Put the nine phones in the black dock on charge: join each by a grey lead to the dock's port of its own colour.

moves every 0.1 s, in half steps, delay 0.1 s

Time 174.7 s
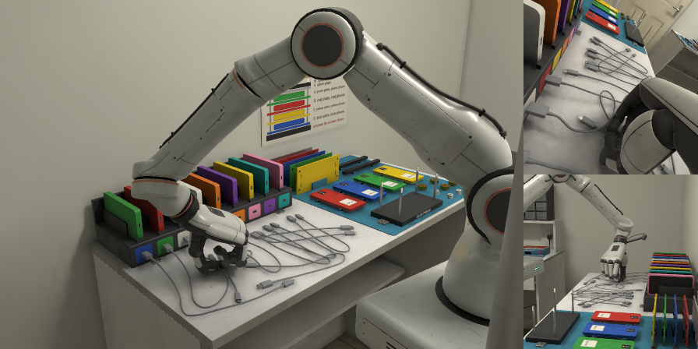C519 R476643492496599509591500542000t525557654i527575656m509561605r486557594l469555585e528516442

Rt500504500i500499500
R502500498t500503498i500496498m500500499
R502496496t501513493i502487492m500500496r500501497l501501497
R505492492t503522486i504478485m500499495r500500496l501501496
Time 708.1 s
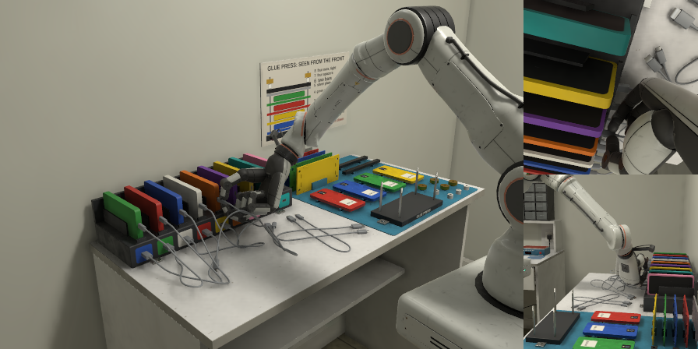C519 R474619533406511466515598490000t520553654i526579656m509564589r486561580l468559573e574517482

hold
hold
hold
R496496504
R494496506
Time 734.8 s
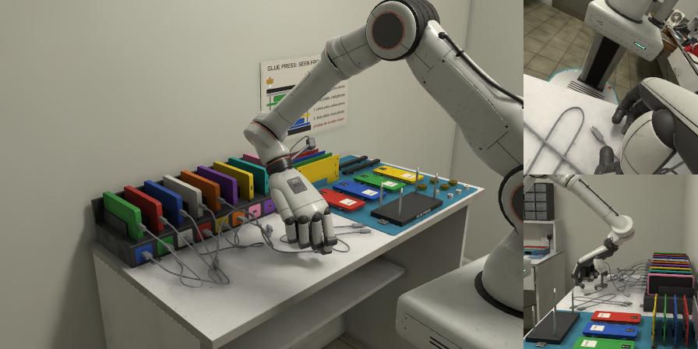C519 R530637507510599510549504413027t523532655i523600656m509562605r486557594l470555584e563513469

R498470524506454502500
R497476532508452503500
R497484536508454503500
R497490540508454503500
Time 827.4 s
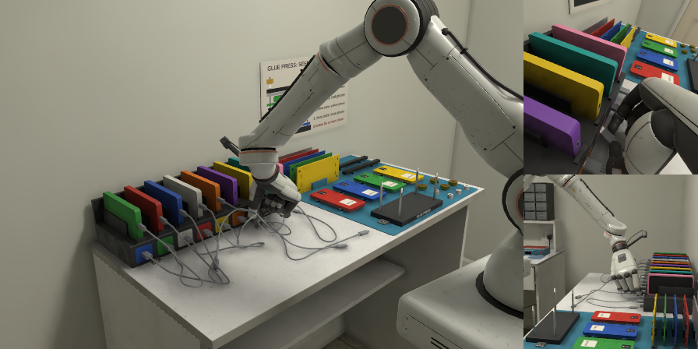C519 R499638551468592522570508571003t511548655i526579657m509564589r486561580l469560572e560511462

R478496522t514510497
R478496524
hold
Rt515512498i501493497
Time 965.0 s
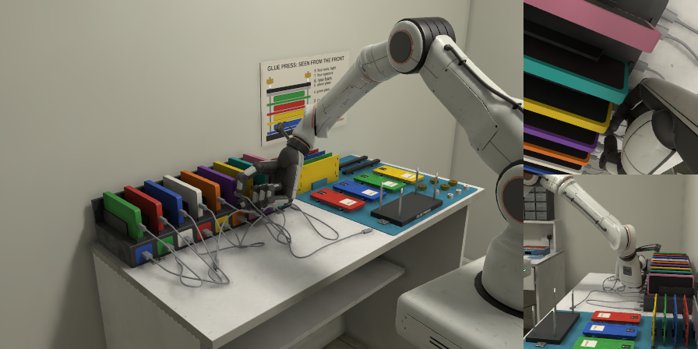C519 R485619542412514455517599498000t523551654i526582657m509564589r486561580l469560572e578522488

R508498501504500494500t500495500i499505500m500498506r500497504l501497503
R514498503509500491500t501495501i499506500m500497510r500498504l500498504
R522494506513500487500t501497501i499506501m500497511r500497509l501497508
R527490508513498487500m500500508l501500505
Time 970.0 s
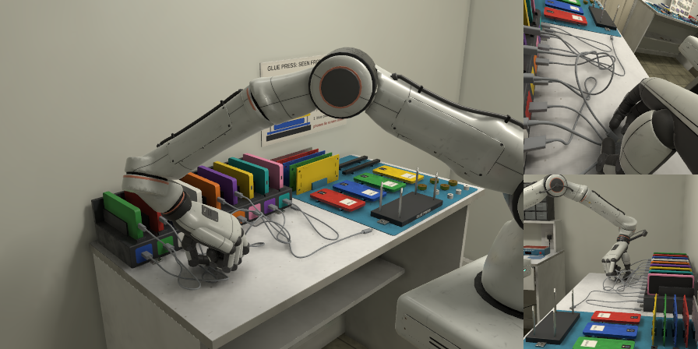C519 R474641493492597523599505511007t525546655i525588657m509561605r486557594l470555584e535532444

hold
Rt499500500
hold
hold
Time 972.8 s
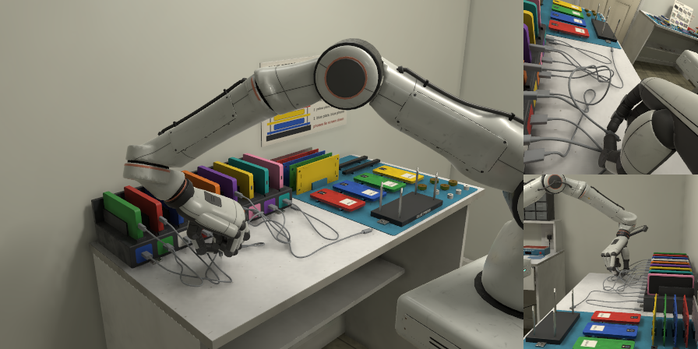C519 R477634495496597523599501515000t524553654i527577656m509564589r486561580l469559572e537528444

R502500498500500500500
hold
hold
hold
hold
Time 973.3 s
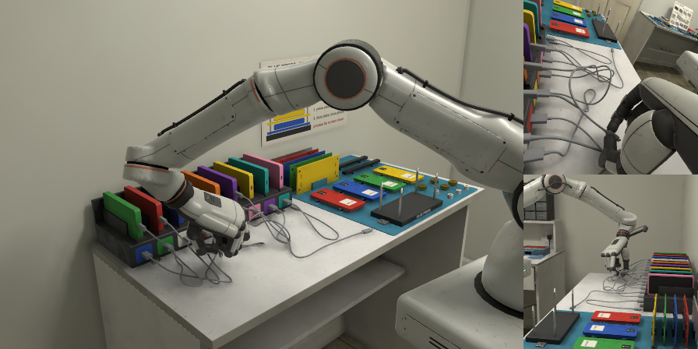C519 R477635495496597523599500515000t524553654i527577656m509564589r486561580l469559572e537528444

hold
R510490499498492500500
R518482497496482500500t501508497i501493497
R526474498496472500500t501509496
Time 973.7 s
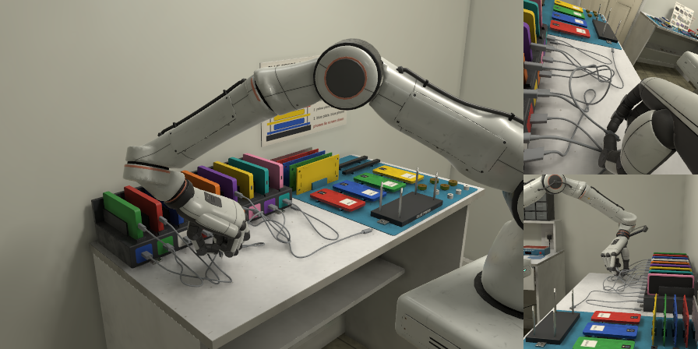C519 R477634495496598522598500517000t524553654i527577656m509564589r486561580l469559572e537527444

R532472499496466498500i501492496
R534472499494464498500
R536474501494464498500
R538478505496464500500
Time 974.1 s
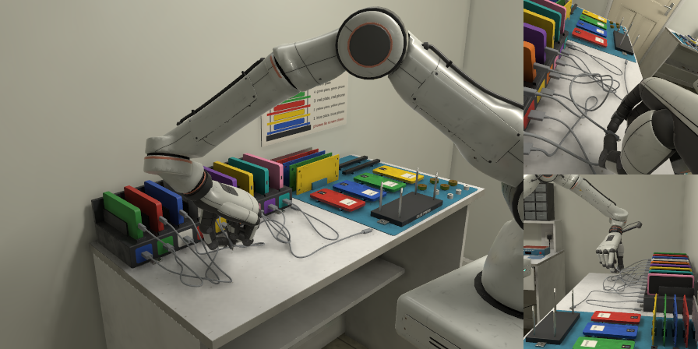C519 R483629494492598517591500541000t524553654i526577656m509564589r486561580l469559572e546514441

R539480509496464500500
R539480511498464498500
R539482511498464498500
R541484513498464498500
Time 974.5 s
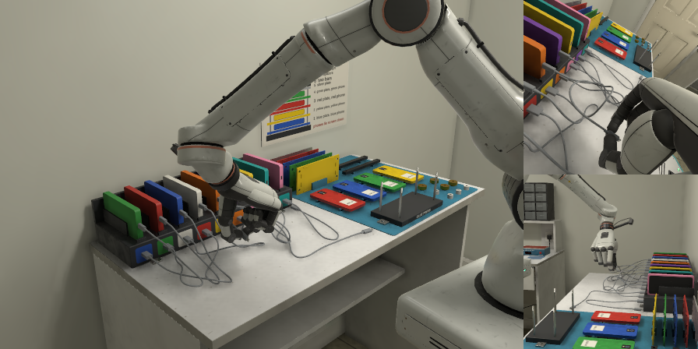C519 R491625496489599511576502564000t524553654i526577656m509564589r486561580l469559572e557503439

R541486517498464498500
R541488517500464500500
R541488519500464500500
R540490521500464498500
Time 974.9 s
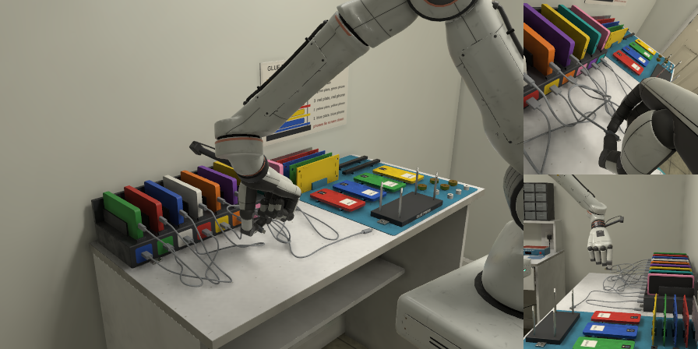C519 R499623499487599506555502583000t524553654i526577656m509564589r486561580l469559572e569495437

R540492523502464498500
R540496523504464498500
R540496525504464496500
R538496525504464496500
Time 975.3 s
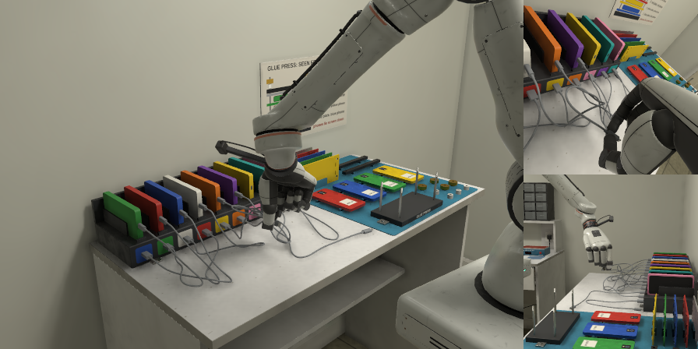C519 R507622504487599503529501596000t524553654i526577656m509564589r486561580l469559572e581489436

R538498525504464496500
R536500527504464496500
R536502529504464496500
R534502527504466496500
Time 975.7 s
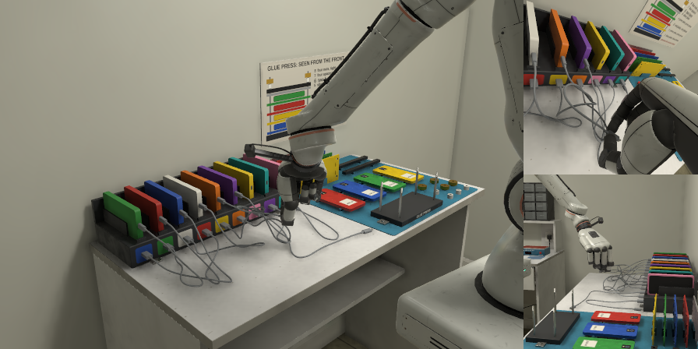C519 R515622509490599502501498600000t524553654i526577656m509564589r486561580l469559572e589487436

R534502527502466494500
R534504529502464494500
R534506531502464494500
R532508529500464494500
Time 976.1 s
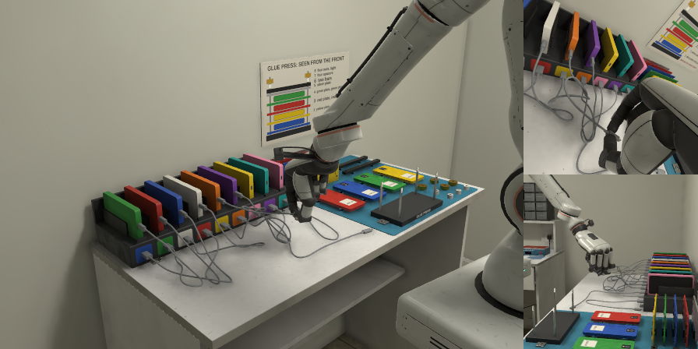C519 R522623516494600502474497596000t524553654i526577656m509564589r486561580l469559572e594486437

R530508528500464494500
R528508530500464496500
R528510530500464496500
R526512530500464496500
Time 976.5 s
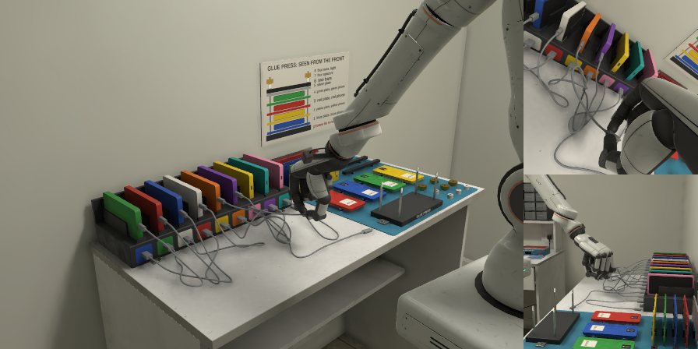C519 R529625522499600501448499585000t524553654i526577656m509564589r486561580l469559572e596486441

R522514528500464496500
R518514528500464496500
R514516525500464496500
R512518523500464496500
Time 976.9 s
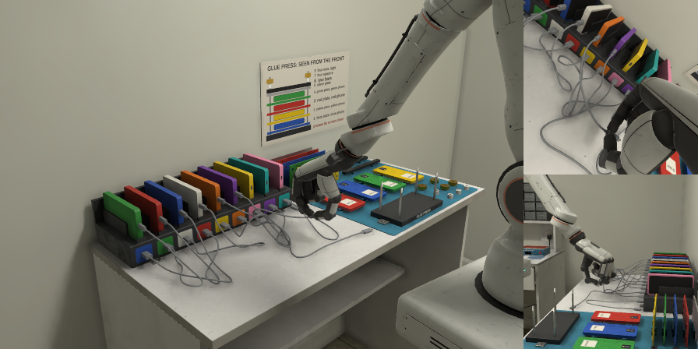C519 R534629528503600501426502567000t524553654i526577656m509564589r486561580l469559572e596488449

R510518521500464496500
R509518519500466496500
R507520517500466496500
R505516512500470498500
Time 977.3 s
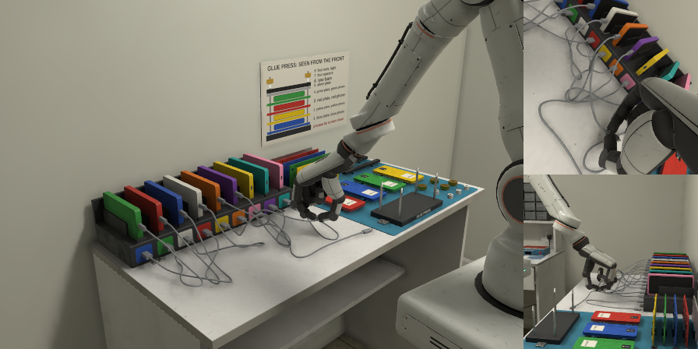C519 R536634533506600502411505545000t524553654i526577656m509564589r486561580l469559572e594492458

R505512508500478498500
R504506504500488498500
hold
hold
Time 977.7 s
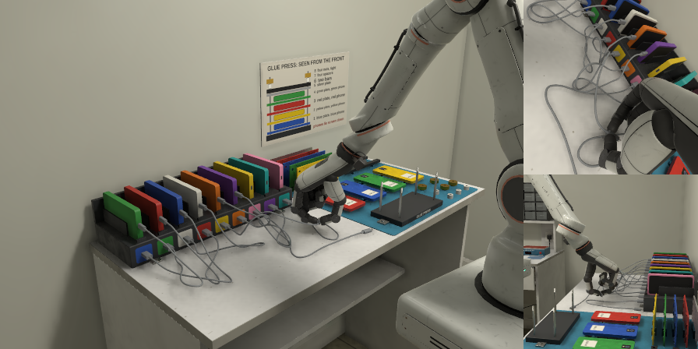C519 R537637535508600503404507529000t524553654i526577656m509564589r486561580l469559572e593495464

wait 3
R500498498
hold
R500498498
hold
hold
R502500498
R502510500
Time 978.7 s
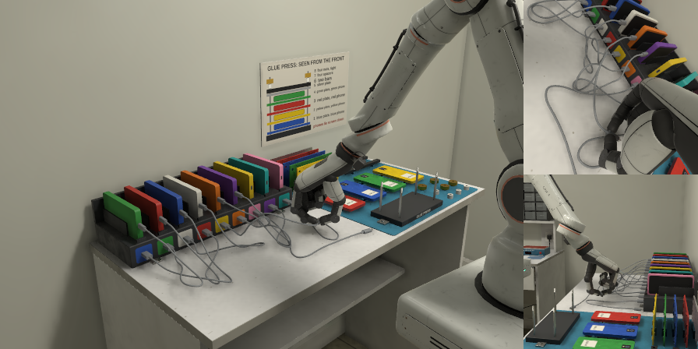C519 R537637535508600503404507529000t524553654i526577656m509564589r486561580l469559572e593495464

R504522504502500498500
R504528504500500494500
R502526502500500494500
R500514500
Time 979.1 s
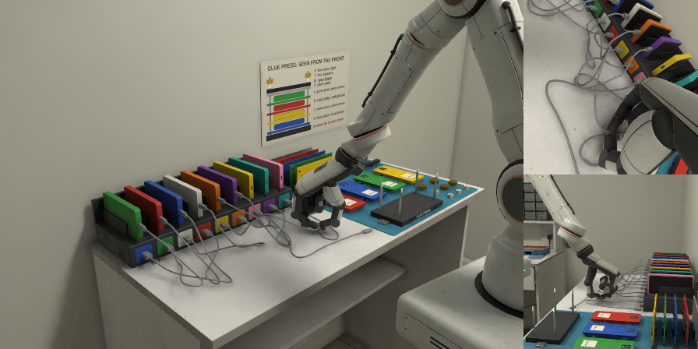C519 R537641536510599503405509529000t524553654i526577656m509564589r486561580l469559572e592497466

hold
hold
hold
R504500500500500504500t501506498i501496498m500500503r500499502l501499502
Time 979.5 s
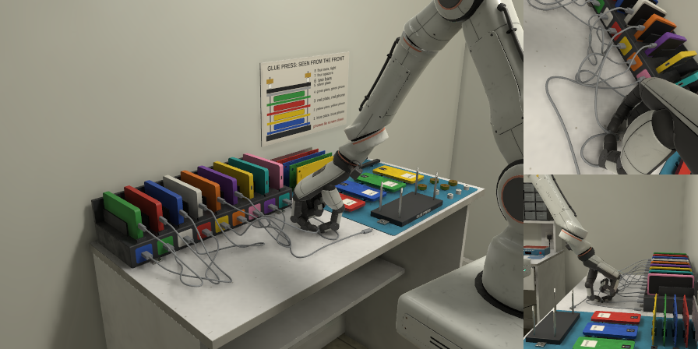C519 R537643536511599504405510529000t524553654i526577655m509564589r486561580l469559572e591498467

R504500500500500506500t500500499i499503500m500497506r500497509l501497508
Rt500496500i499508501m500498509r500498507l501498506
Rt500495500i499508501r500498510l501498508
R502500498t500495501i499508502m500500505r500499507l500499506
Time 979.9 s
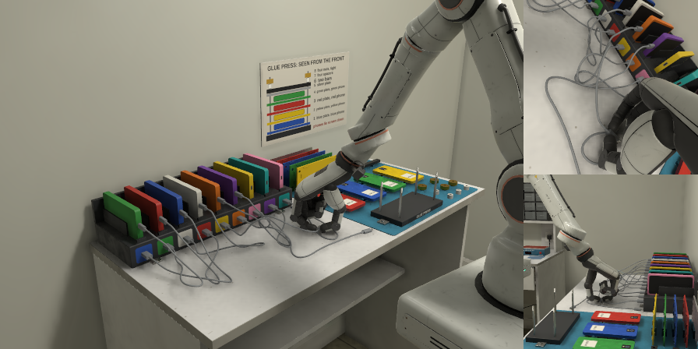C519 R537643536509600504404508529000t524551654i526581655m509561597r486558587l470557579e592498468

Rt500498501i499507503m500500503r500498504l501498504
Rm500500503r500500502l500500502
Ri498506503m500500503
Rm499500503
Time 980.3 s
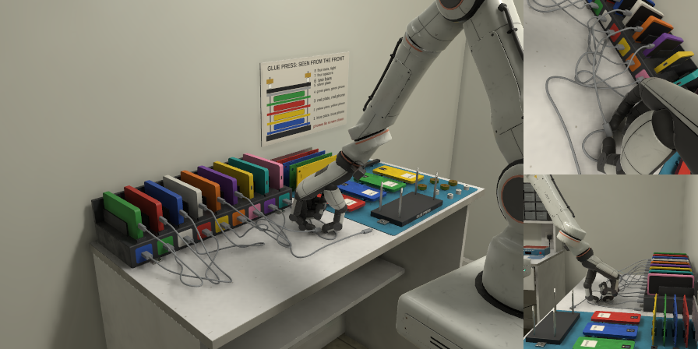C519 R538643536509600504404507528004t524548655i526584655m509561601r486557594l470555585e592498468

Rm499500503
Ri498505504m500501503
Rm500501502
hold
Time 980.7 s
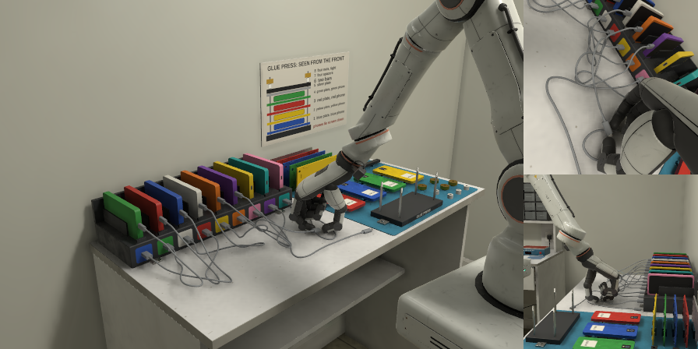C519 R538643536509600504404507528004t524548655i525585656m509561605r486557594l470556585e592498468

hold
hold
hold
Ri498506504
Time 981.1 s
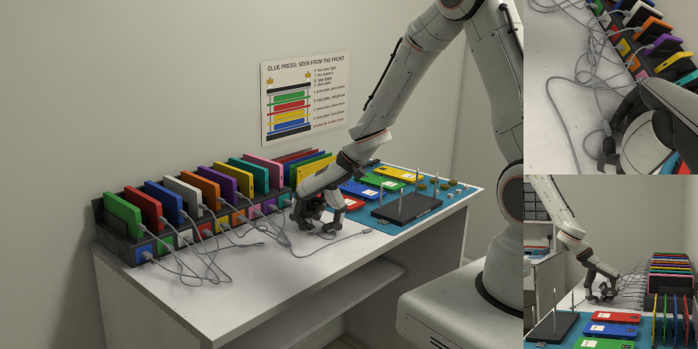C519 R538642536509600504404507528004t524548655i525585656m509562605r486557594l470556585e592498468

hold
hold
hold
hold
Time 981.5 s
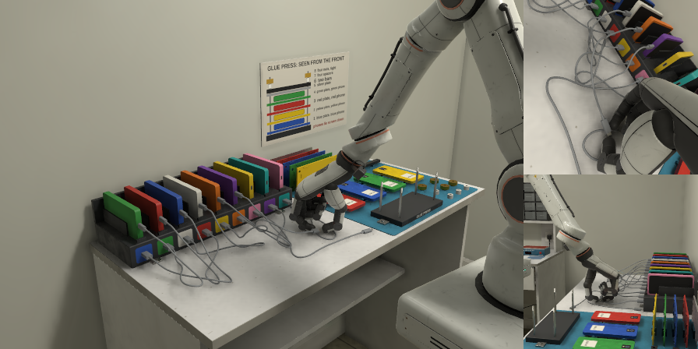C519 R538642536509600504404507528005t524548655i525585656m509562605r486557594l470556585e592498468

hold
R501490508498502502500t500498499i498509503
R503478514496502504500t500498500i498510503
R505470516498504506500t500498500
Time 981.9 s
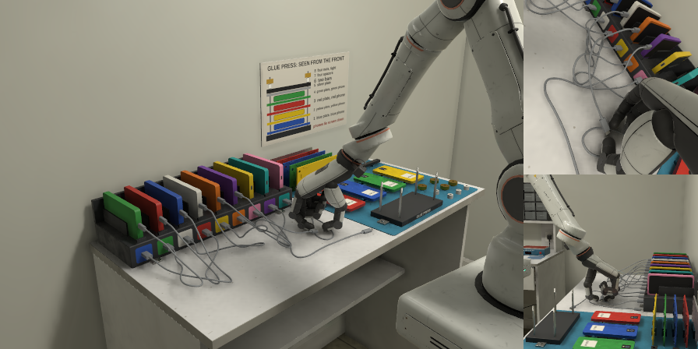C519 R538641537508600503405506529009t524547654i524591659m509562605r486557594l470556585e592498468

R505466514497506508500i500497498
R503462510497508510500i501494497
R504466506497510510500
R504480502
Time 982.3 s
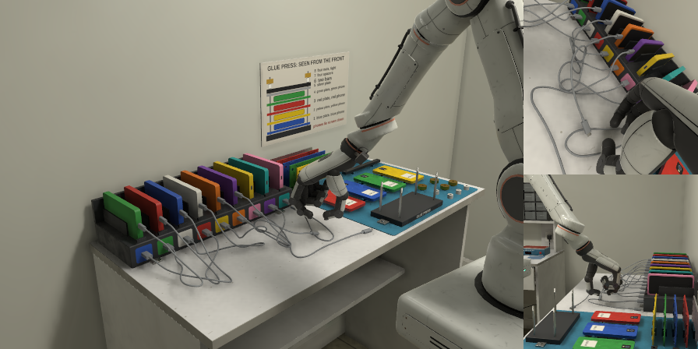C519 R538634540502600500406501533010t524545655i524590657m509562605r486557594l470556585e595496466

R502492500500502502500
hold
hold
R498496500500508502500i500498500
R498492500500518504500t501501499i501497499m500500499r500500499l501500499
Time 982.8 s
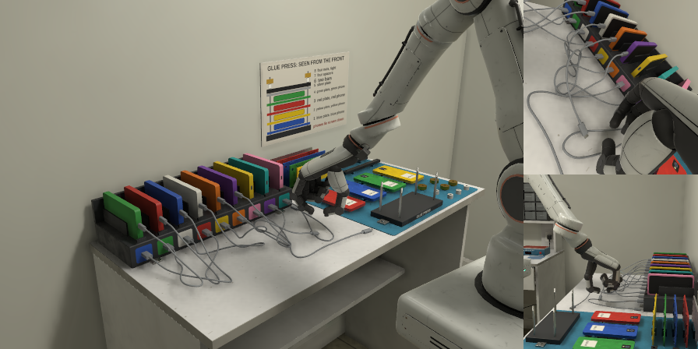C519 R538632540500600500406500535009t524545655i525589657m509562605r486557594l470556585e596495465

R498488500502528506500t501500500i500498500m500500501
R498486498502534506500t500502499i500496498m500500499
R498484498502536504500t499500500i499500500m500500501
R496482500502536502500r500500501l500500501
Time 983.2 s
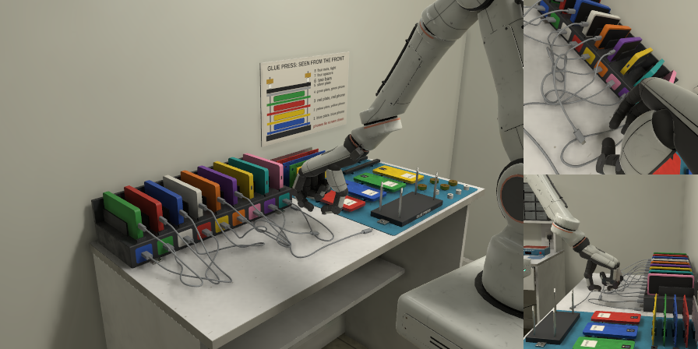C519 R537630540496600500415496552007t525546654i525587656m509562605r486557593l470556584e596493461

R492480499504536500500t500499501i500501501
R490476499504538498500
R484474499504536496500
R478472502504536494500
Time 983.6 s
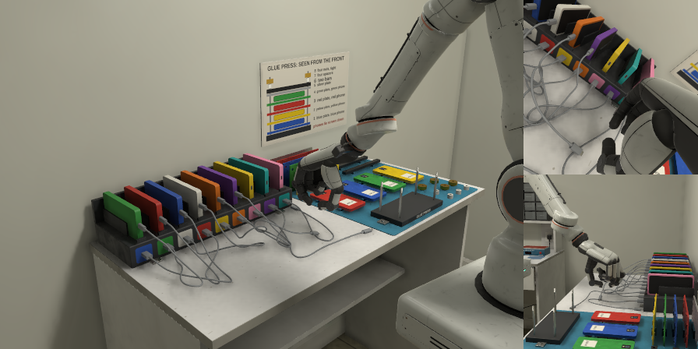C519 R535626541495600503433495574008t524546655i525588657m509562606r486557594l470556585e596490454

R472472504505536492500
R468472503502536494500
R468476503498536496500
R472480504494534500500
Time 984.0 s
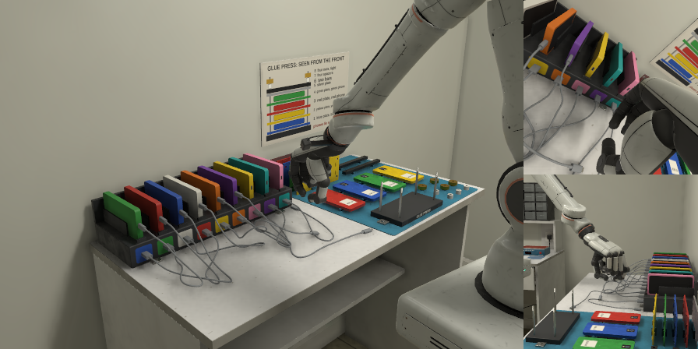C519 R530621542500600506456495590008t524546655i525588657m509562606r486557594l470556585e593489448

R474484504492534501500
R476486504490534505500
R478488502487532507500
R482488503485530509500
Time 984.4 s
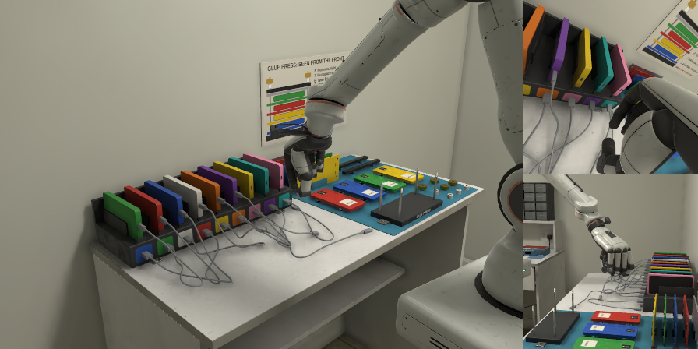C519 R523617542499600499482500598008t524546655i525588657m509562606r486557594l470556585e588490449

R482490503483530511500
R482490503483530511500
R484492503481530511500
R482492503481528513500
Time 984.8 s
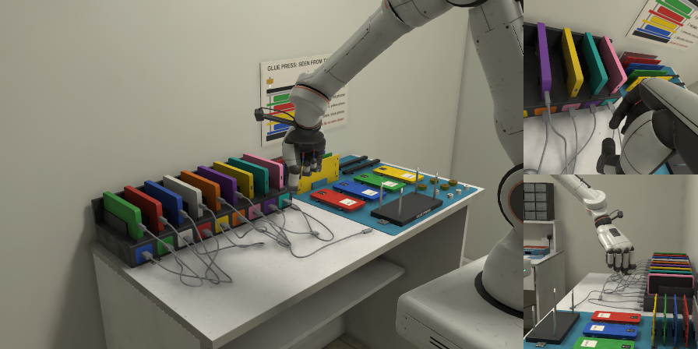C519 R518616542490599488504512599008t524546655i525588657m509562606r486557594l470556585e585492452

R484494503479528512500
R484496503479526514500
R484496503479526514500
R486496503477526514500
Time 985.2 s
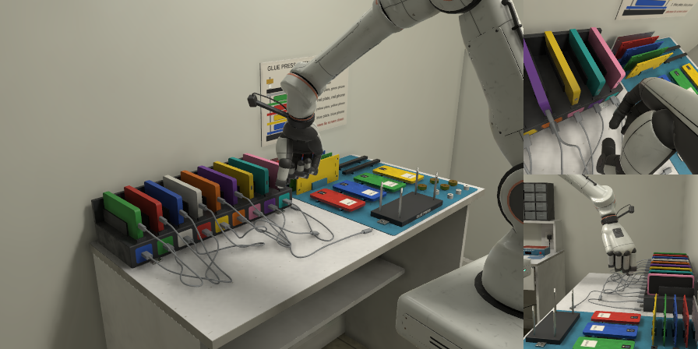C519 R513614542477595477523528593008t524546655i525588657m509562606r486557594l470556585e583494456

R484494503477524514500
R484496503477522516500
R484498503477522516500
R486500503475522516500
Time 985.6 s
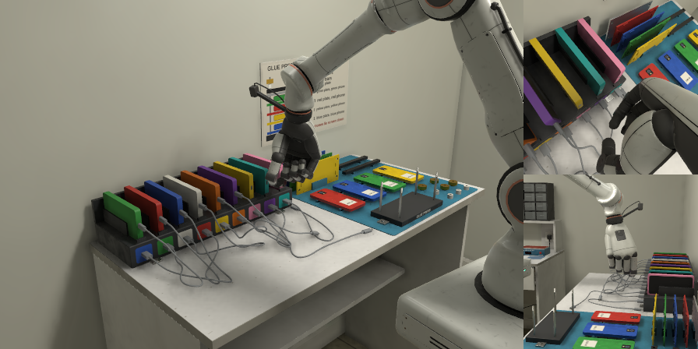C519 R509613542462586467536547581008t524546655i525588657m509562606r486557594l470556585e582497461

R486500503475522516500
R486500503475522516500
R486500505475522516500
R487500507474522518500
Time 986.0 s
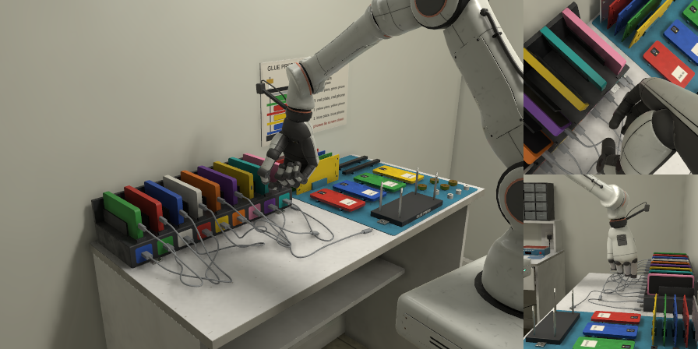C519 R504613543446574459542565563008t524546655i525588657m509562606r486557594l470556585e581501467

R488502505474520518500
R488504503472520518500
R486508503472520518500
R488510501472518518500
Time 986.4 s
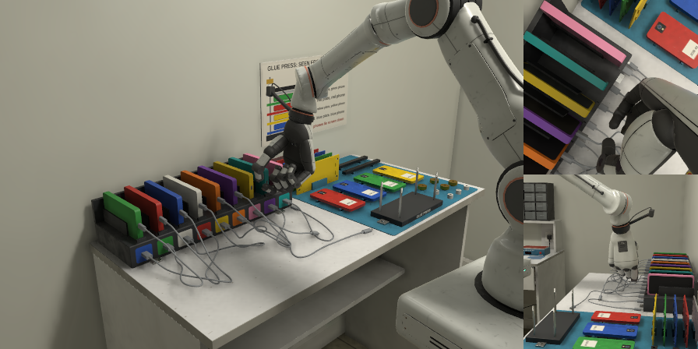C519 R500613544431558456541581542008t524546655i525588657m509562606r486557594l470556585e581505473

R488512501473518516500
R490514501473518516500
R492512499477514514500
R492512499481510511500
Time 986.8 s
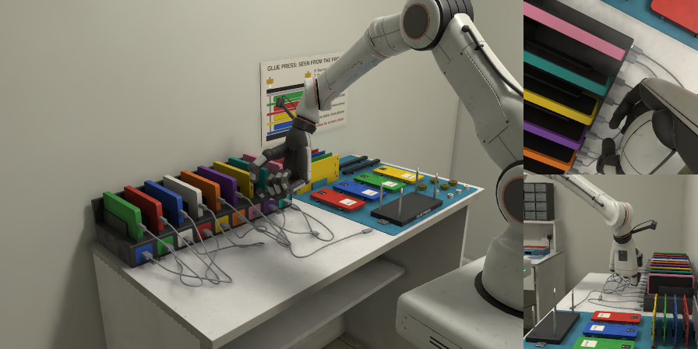C519 R496615544419540457535592519008t524546655i525588657m509562606r486557594l470556585e581511480

R480516494487506509500
R473524488491502509500
R479516490495500508500
R494504496
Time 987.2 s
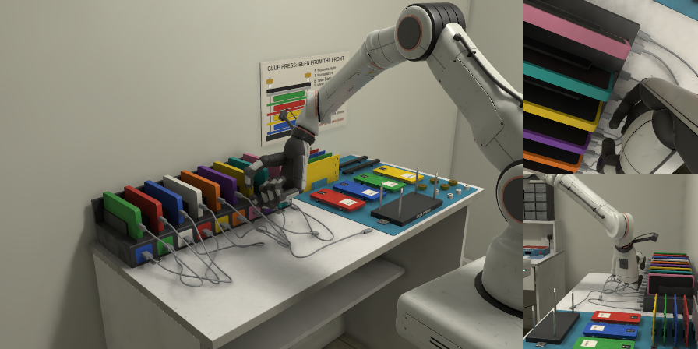C519 R491618543414528457528596507008t524546655i525588657m509562606r486557594l470556585e580516484

hold
hold
R490502495496500506500
R479504492489500511500
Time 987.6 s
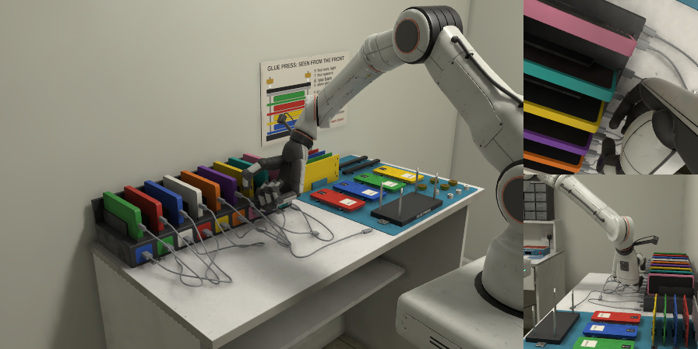C519 R490619543414527457527596506008t524546655i525588657m509562606r486557594l470556585e579517485

R478506494487500513500
R484502497489500513500
hold
R498502498
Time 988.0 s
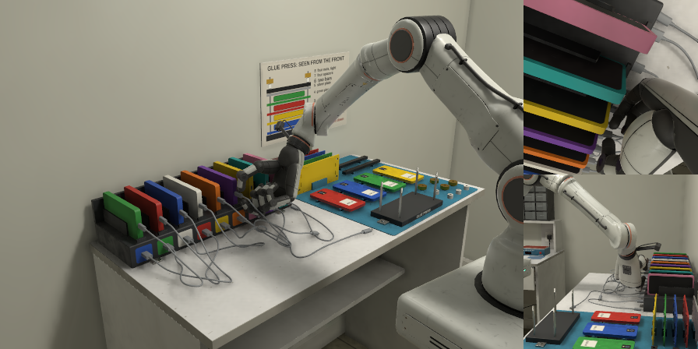C519 R486619542412516455519598498007t524546655i525587657m509562606r486557594l470556585e578522488

hold
hold
R500502498500500504500t500506500i500495500
hold
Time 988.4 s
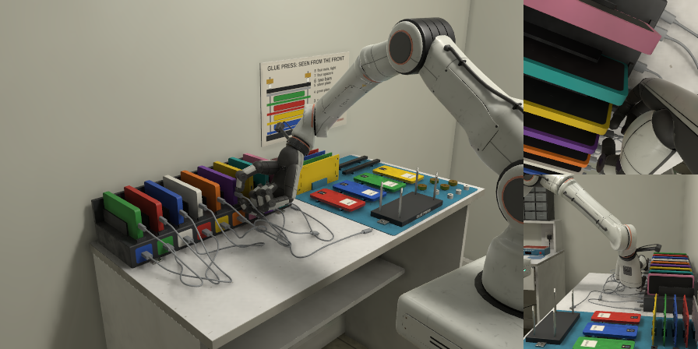C519 R485619542412515455518598498007t524546655i525587657m509562606r486557594l470556585e578522488

Ri501495500
R502500498t500498500i501495500
R502500498500500502500t500498500i500499500
Rt501505497i501495497m500500498r500500498l500500498
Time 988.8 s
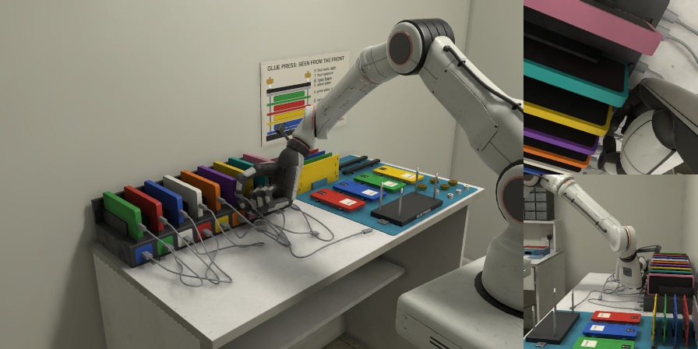C519 R485620542412514455517599497001t524549655i526581657m509562606r486557594l470556585e578523489

Rt502514494i502489493m500499495r500500496l500500496
Rt502517492i503484491r500500496l501500496
Rm500500495r500500496l501501496
Rt502511495i502490495m500500495r500500496l501501496
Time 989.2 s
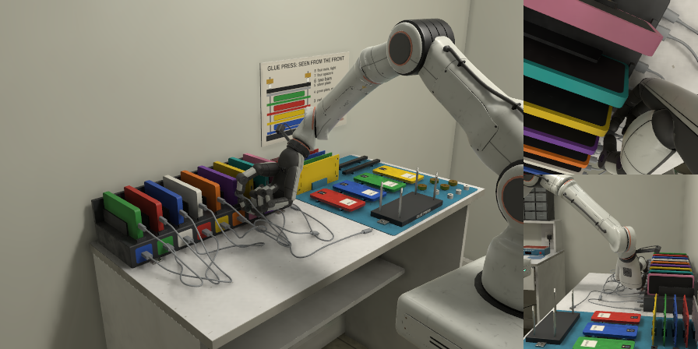C519 R485620542412513455516599497000t524552654i526579656m509561601r486557590l470556581e578523489

Rt501507497i501493497r500500496
R500496500t501508497m500500496r500501496l500501497
R498496502i501492496m500500496r500501496l500501497
R496496504m500500496r499501496l500501497
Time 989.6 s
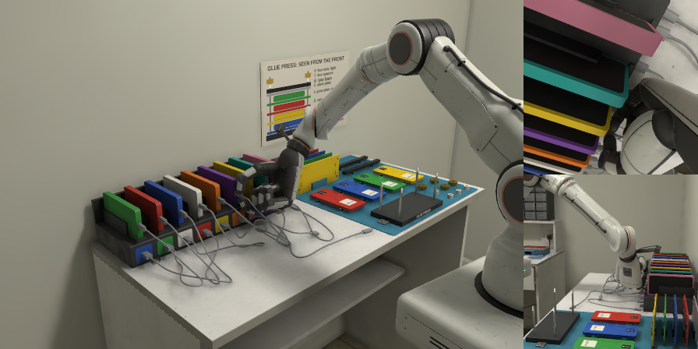C519 R485620542412513455516599497000t524551654i526579656m509561595r486558585l470557577e578523489

R496498504t502510496i502491495m500501496r499501496l500501497
R496496504t502512495i502489494
R496496506t503514494i503487493m500502498r500502498l500501498
Rt504516493i503485492m500502498
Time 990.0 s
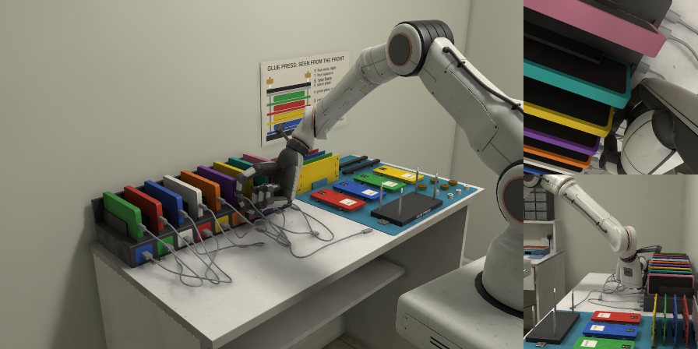C519 R485620542412514455517599497000t523552654i526579656m509562591r486558581l469559573e578523489

R496496504t504517492i503483491r500502499
Rt505519491i503482489r499502499
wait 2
R498496500t506518491
R500496498
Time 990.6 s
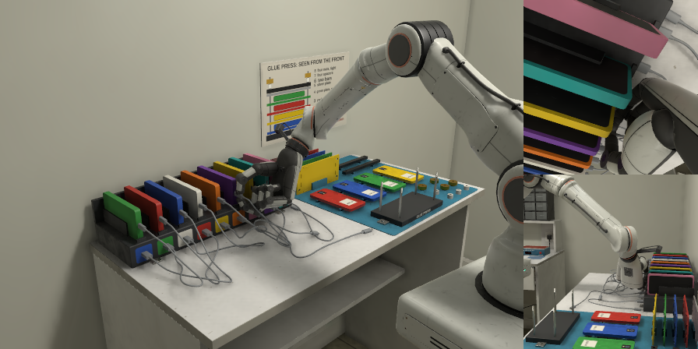C519 R484620543412514455517599497000t522553653i527579656m509564589r485561580l469559572e577524489

R502496498
hold
R502498498
R500498498
